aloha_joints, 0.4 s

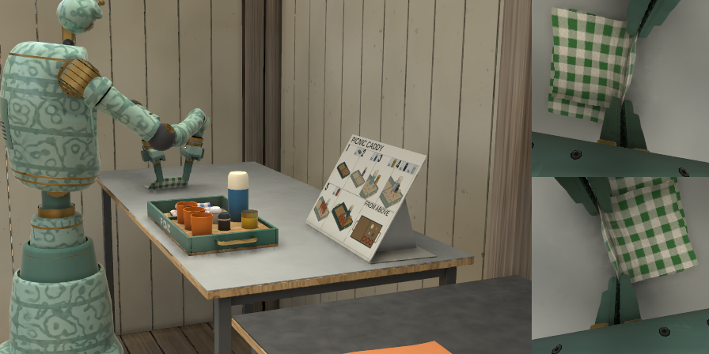R joints 56 8 -59 75 103 -129 -79, 461 -34 46, -20 6 -98, 2 100 6, 2. L joints 67 6 -93 103 87 -117 135, 363 -35 46, 20 5 -98, 0 -100 -5, 4. Torso joints 340. Base. Camera -322 -2605 556, 39 90 -19, 92 -39 0
[1.164, 0.101, -1.628, 1.791, 1.520, -2.033, 2.362, 0.03, 0.982, 0.143, -1.024, 1.315, 1.789, -2.245, -1.375, 0.02, 0.340, 0.000, 0.000, 0.000]

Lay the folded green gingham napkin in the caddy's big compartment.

[1.228, 0.087, -1.631, 1.814, 1.627, -2.098, 2.436, 0.00, 1.010, 0.165, -1.019, 1.362, 1.860, -2.266, -1.334, 0.01, 0.340, 0.000, 0.000, 0.000]
